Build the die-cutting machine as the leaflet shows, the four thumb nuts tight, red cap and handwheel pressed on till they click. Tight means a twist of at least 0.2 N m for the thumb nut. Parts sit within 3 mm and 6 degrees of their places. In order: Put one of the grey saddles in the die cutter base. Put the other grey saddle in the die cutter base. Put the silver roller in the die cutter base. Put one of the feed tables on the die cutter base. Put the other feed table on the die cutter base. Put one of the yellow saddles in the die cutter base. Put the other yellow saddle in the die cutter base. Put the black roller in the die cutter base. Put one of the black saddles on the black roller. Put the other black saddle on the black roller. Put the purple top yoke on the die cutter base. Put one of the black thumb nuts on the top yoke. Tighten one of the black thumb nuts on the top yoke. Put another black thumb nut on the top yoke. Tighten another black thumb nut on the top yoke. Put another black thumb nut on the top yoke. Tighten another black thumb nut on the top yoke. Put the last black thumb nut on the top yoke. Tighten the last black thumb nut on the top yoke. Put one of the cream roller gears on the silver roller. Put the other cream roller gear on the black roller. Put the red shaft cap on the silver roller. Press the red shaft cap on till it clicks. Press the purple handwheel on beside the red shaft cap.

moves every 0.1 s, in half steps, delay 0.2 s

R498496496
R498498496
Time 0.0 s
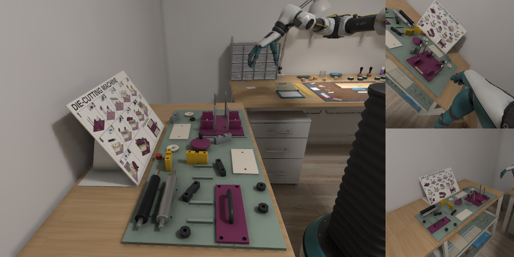C526 R578551517500600500400500490096t515488623i521606624m504606625r487607622l472604602e673518556

R498500496e497522495
R497502497498498499500e497530495
R497504497
R497504497498498499500
R498504496
hold
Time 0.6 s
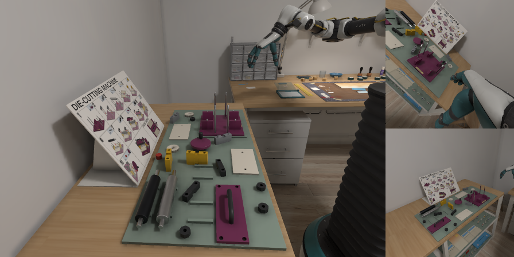C526 R578552517501600499401500489096t515488623i521606624m504606625r487607622l472604602e673523555

R498498496500500500500
hold
hold
hold
hold
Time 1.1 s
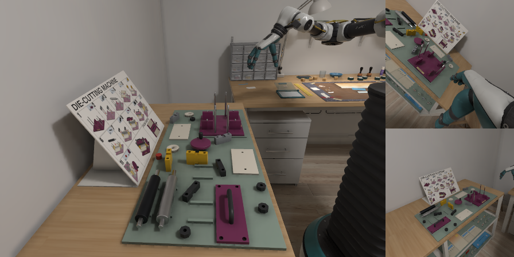C526 R578553517501600498401501489096t515488623i521606624m504606625r487607622l472604602e672526554

hold
Rm500498500
Ri498500500m500481499r500489501l500498501
Ri496500500m500456485r500458494l502476507
Ri495500500m502446462r502437467l506446496
Rm502461457r503451448l507440468
Ri498500500m502484470r502479458l505463455
Rl501490466
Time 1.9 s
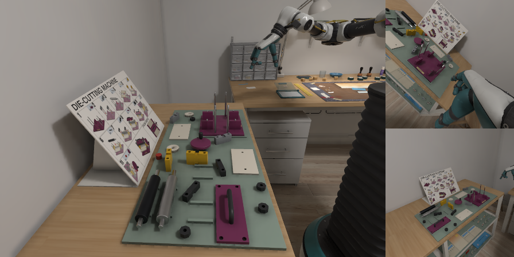C526 R578553517501600498401501489073t515488623i516604624m505548590r489542589l477548596e672525554

Rm500499494
Rm500500496r500500498l500502495
Rm500500497r500500498l500501497 B502501501
Rr500500498l501500498 B507505502
Rr500500498 B513510504
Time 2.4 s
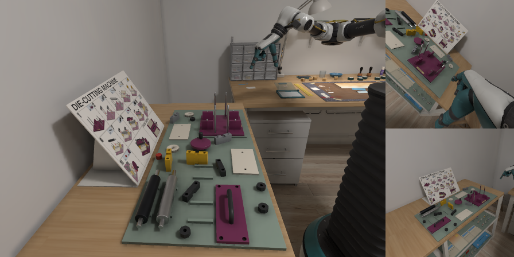C526 R577553517501600498401501489072t515488623i515606624m506544575r490540569l478539561e672525554

Rr500500498 B520515506
B527519507
Rr500501499 B533524509
B538527511
B543531512
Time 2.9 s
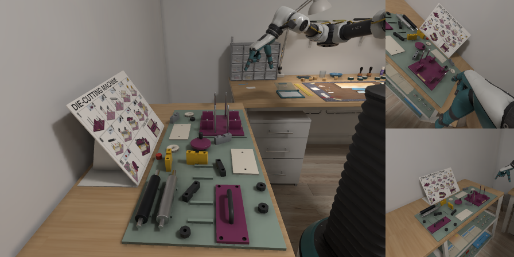C526 R565553504501600498401500486072t515488623i515606624m506544574r490540567l479539560e658526544

B546533513
B548535514
B550537515
B551538515
B551537515
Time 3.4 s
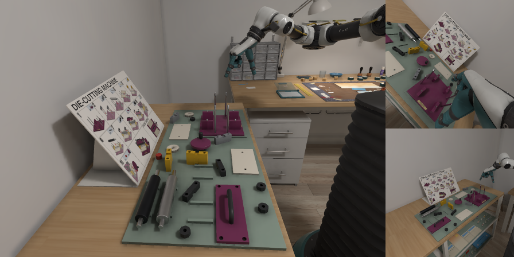C526 R539553477501600498402501481072t515488623i515606624m506544574r490540566l479539560e630526521

B550536515
B549535514
B546533513
B541530512
B537527511
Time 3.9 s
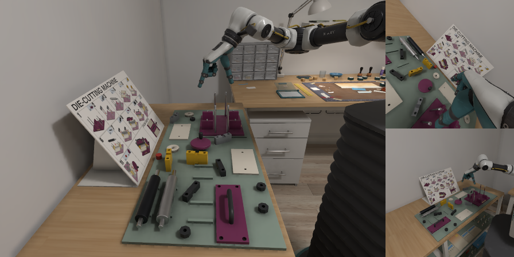C526 R512553446501600498403501476072t515488623i515606624m506544574r490540566l479539560e601525496

B532523509
B526519507
B519514506
B513509504
B506504502
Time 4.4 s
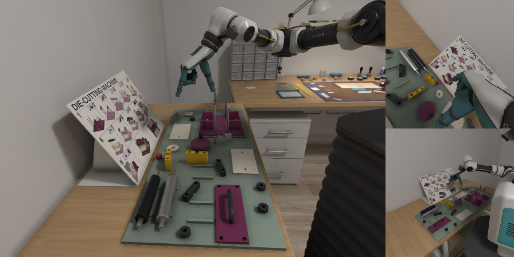C526 R497553427501600498404501473072t515488623i515606624m506544574r490540566l479539560e585525479

hold
hold
hold
hold
hold
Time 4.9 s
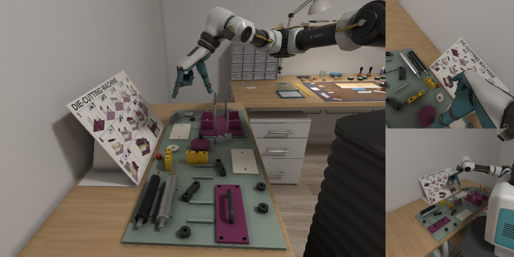C526 R496553426501600498404501473072t515488623i515606624m506544574r490540566l479539560e583525478

hold
hold
hold
R495494503499504502500t500505501i500496501
R487492513497510503500
R473490527496518505500t500507501i500495501e510456510
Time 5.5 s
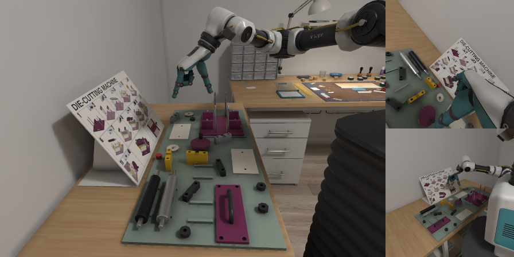C526 R496553426501600498404501473071t515488623i515605624m506544574r490540566l479539560e584524478

R463488540492526507500t500507502i500492502r500500499e504472508
R456486552491532508500t500518503i500481503m500500497r500500497l500501498e497512497
R452484556490536510500t500506501i500493501m500500499r500500499l500500499e488558486
R455488556490536510500t500515501i500486501m500500498r500500498l500501498
R459490557491536508500t501524498i501477498m500500497r500500497l500500497
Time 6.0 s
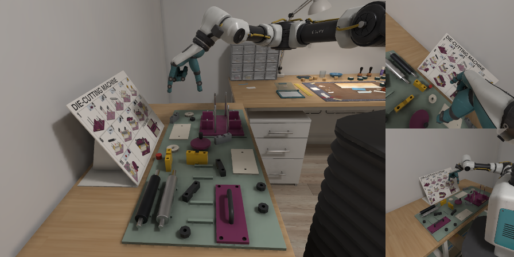C526 R487550436495600492400494495047t515504627i515588627m506544573r490540565l479539559e583524478

R464490561491538508500t500490498i500509498m500500502r500500501l500500501
R467494561491538508500i500520498m500500502l500500502
R470496563491536508500i499521498m500500503r500500502
R471500561489536507500r500500501
R473502563489536507500
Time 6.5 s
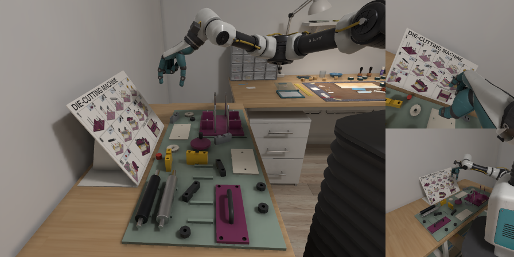C526 R476549452484598486405489529053t515501625i515593626m506544573r490540565l478539559e580533475

R477506561491536505500
R482508560491538505500
R485510560491538505500
R488514560491538505500
R491516557491536505500
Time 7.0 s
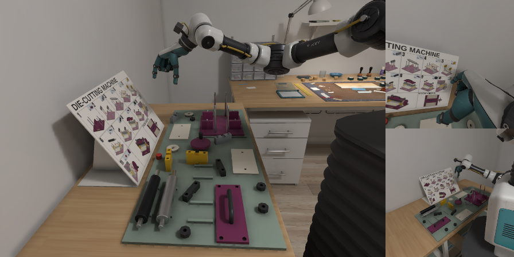C526 R469551469474595483421489560058t515497625i515596625m506544574r490540566l478540559e576540470

R492520555491536505500
R495522555492538504500
R498528550492538504500
R500528548492538504500
R504532547492538501500
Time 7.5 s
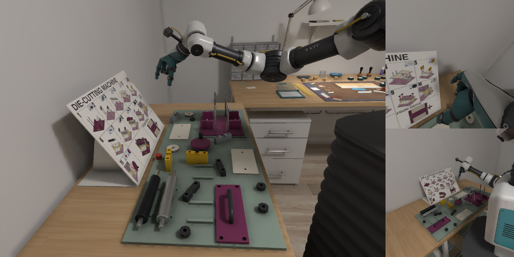C526 R466557485465593485446493584058t515497625i515596625m506544574r490540566l478540559e572545464

R506536543492538501500
R507540539494538501500
R508542535494538501500
R510544529496538499500
R514546524496538499500
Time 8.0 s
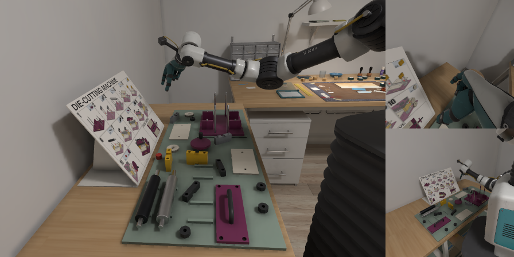C526 R466567497460591491478500597058t515497625i515596625m506544574r490540566l478540559e566549457

R515550520497538497500
R517550514498538496500
R517552504499538494500
R517554498501536496500
R516552493502534494500
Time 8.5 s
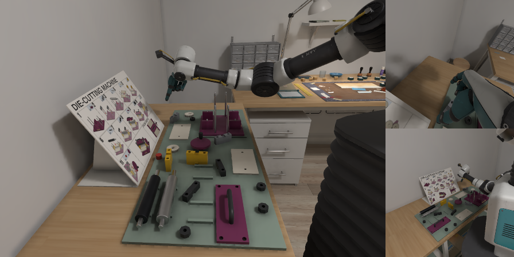C526 R469581504461592501512504599058t515497625i515596625m506544574r490540566l478540559e559552448

R517546488502532494500
R514532488504524495500
R510518490503514497500
R508504493501506498500
hold
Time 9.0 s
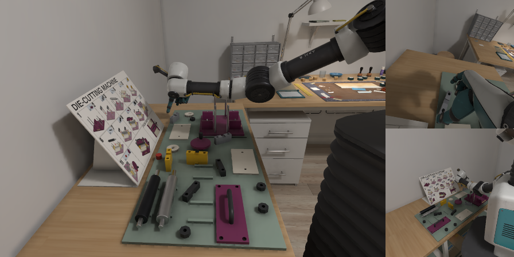C526 R473594502467593513538501592058t515497625i515596625m506544574r490540566l478540559e553552439

R504496498
hold
hold
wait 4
R507492498
hold
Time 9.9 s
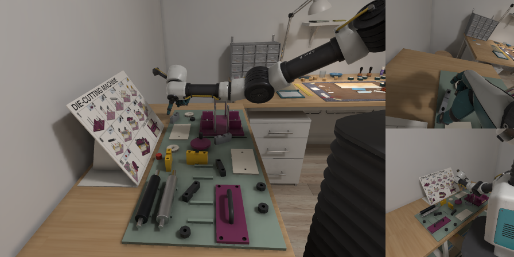C526 R473595502467594513540501592058t515497625i515596625m506544574r490540566l478540559e553552438

R506492499
hold
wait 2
R505504497
R505512497502500501500
R505524497502498501500
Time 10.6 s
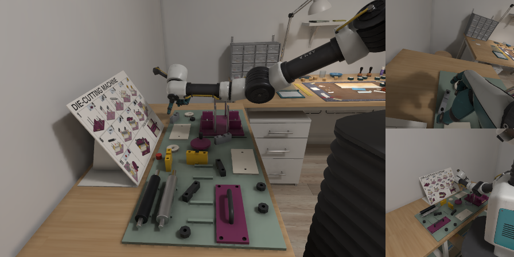C526 R473594502467594513540501592058t515497625i515596625m506544574r490540566l478540559e554553439

R504532498
R504534498
R504526498
R504516498
R503506497
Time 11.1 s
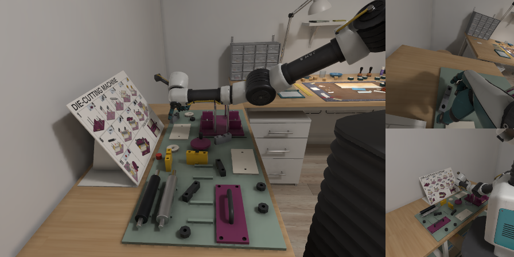C526 R474602502467593514539500592058t515497625i515596625m506544574r490540566l478540559e554554437

hold
hold
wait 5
Rt500504500i500494500
hold
Rt500504500i500494500
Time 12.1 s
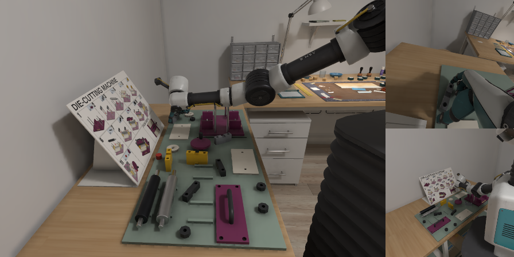C526 R473605502467593514539500592056t515498625i515595625m506544574r490540566l478540559e553554436

Rt499504500i500494500
Rt499504500i500494500
Rt500504500i500494500
Rt500501500i500499500
Rt501509500i501489500m500500499r500500499
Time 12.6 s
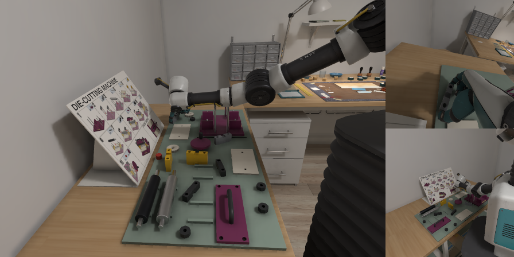C526 R473605502467593514539500592046t515503625i515586625m506544574r490540566l478540559e553554436

Rt501521499i502478498m500500497r500500497l501500498
Rt502530497i503470495
R505490497t501530497m500500497r500500497l501500497
R505482497502498501500t501531496i502470494m500500497r500500497
R506470489502492501500m500500497r500500497l500500498
R506462477500486500500m500500497r500500497l500500498
R506458464500478500500
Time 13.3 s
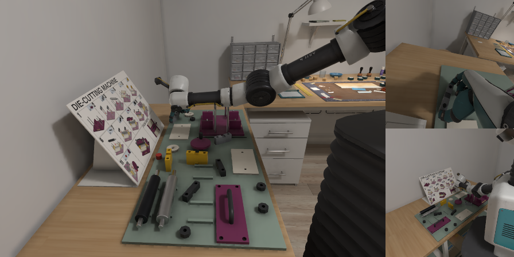C526 R474603501466593514538500593043t515505624i514584625m506544569r490540561l479540556e556556438

R506460451500470500500i504470495m500500497r500501497l500501498
R508466442500464500500
R508468439498462499500m500500497l500501498
R508468439498460499500
R505468440500460500500m500501498r500501499l500501498
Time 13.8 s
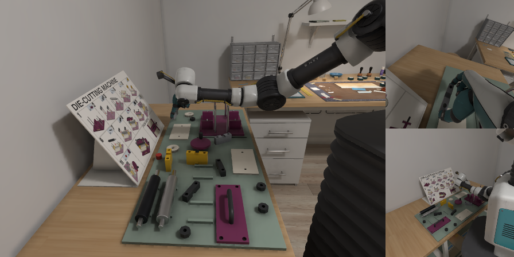C526 R475594490464593506514499599043t515505624i514584625m506544565r490541558l478541553e569563446

R505468440500462500500
R505468440498462499500
R506468441498462499500r499502499
R505468440499462502500
R505468440499462502500
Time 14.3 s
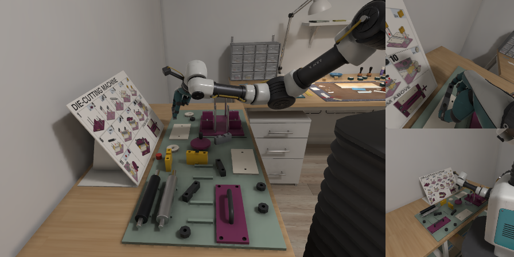C526 R476586473465593493479499598044t515505624i514584625m506545563r490542556l478542551e578564453

R505466440500460500500
R505466440500462500500
R505468440498462499500
R503468438498462499500
R502468440499462502500
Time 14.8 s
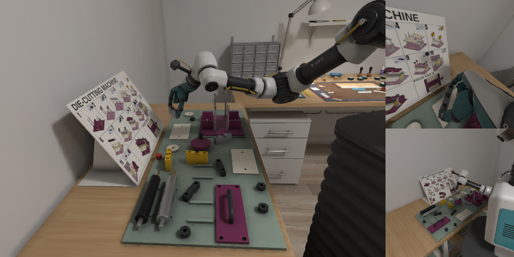C526 R477579457470593481446499584044t515505624i514584625m506545563r490543556l478542550e582561459

R502468440499462502500
R503468438500462500500
R503468438500460500500
R503468438500460500500
R504468441500464500500
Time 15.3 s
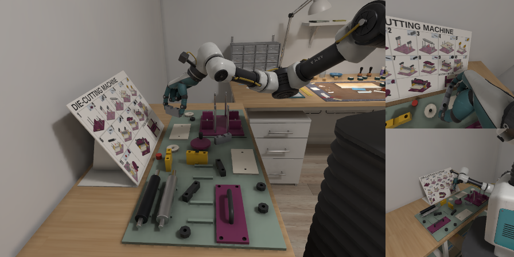C526 R478571441478593472421499561044t515505624i514584625m506545563r490543556l478542550e581558461

R504470444498466499500
R502476456497472500500
R501484470499482502500
R502490481500490500500
hold
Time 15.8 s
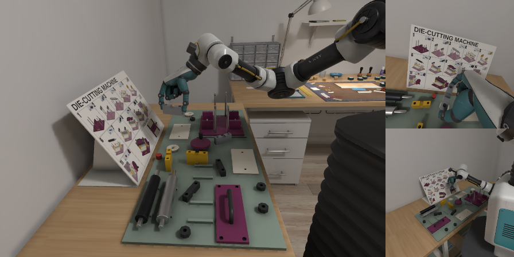C526 R479565428487593466406500535044t515505624i514584625m506545563r490543556l478542550e577558459

R501494496
hold
hold
hold
hold
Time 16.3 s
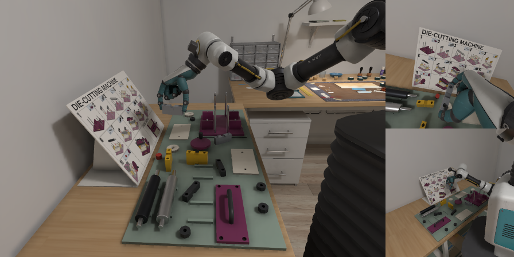C526 R479564426489593466405500532044t515505624i514584625m506545563r490543556l478542550e576558458

R498498499
hold
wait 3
B496497498
B490493494
B483488490
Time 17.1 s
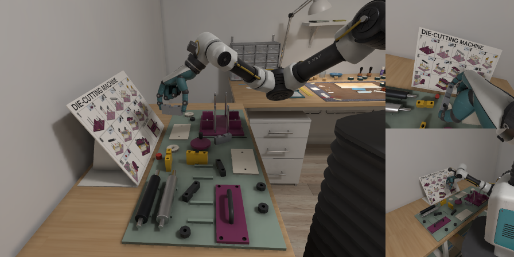C526 R479565426489593466405500532044t515505624i514584625m506545563r490543556l478542550e577558458

B477484486
B472480483
Rt500530496i504469494 B467477480
B464475478
B463474478
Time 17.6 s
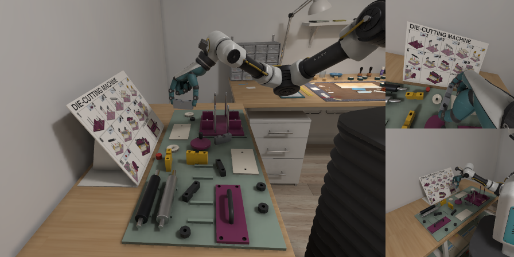C526 R491565444487593467407500536044t515505624i514584625m506545563r490543556l478542550e593558473

B464475478
Rt504530497 B464475479
B468477480
B472480483
B478485486
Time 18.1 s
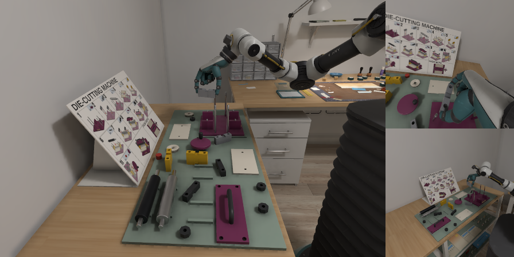C526 R514564473484593467410500544044t513505624i516584625m506545563r490543556l478542550e616559492

B484489490
B491494495
Rt504531496
hold
hold
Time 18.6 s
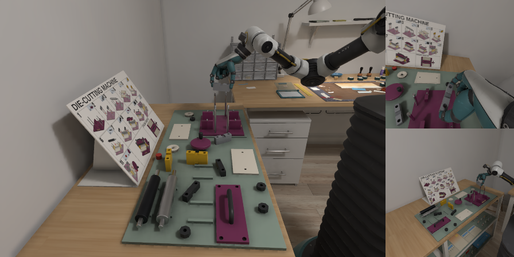C526 R526564485483593468412500547044t513505624i516584625m506545563r490543556l478542550e626559499

hold
hold
hold
hold
hold
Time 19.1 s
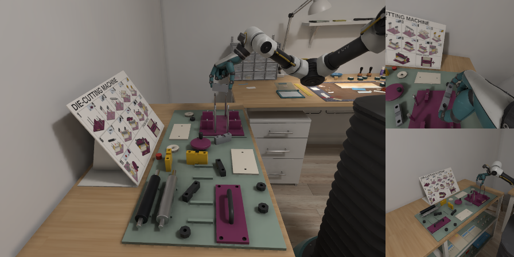C526 R525565485483593468412500547044t515505624i516584625m506545563r490543556l478542550e626558499

R500498490500496500500t504531496
R498500480500490500500
R495502468500480500500
R494504454500472500500
R493506445500466500500
